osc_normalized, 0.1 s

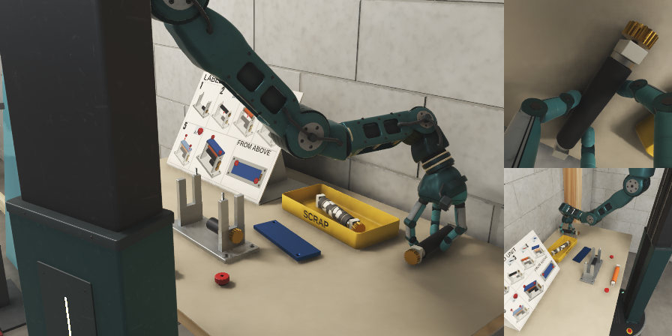R 474 -349 26, 0 0 -100, 19 98 0, 56, tips 0 -18 154, 40 23 153, -39 23 153. Base. Camera -607 -603 552, 79 52 -33, 55 -84 0

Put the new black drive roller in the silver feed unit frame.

[0.000, 0.000, 0.071, 0.000, 0.000, 0.000, 0.43, 0.000, 0.000, 0.000, 0.000, 0.000, 0.000, 0.000, 0.000, 0.000, 0.000, 0.000, 0.000]
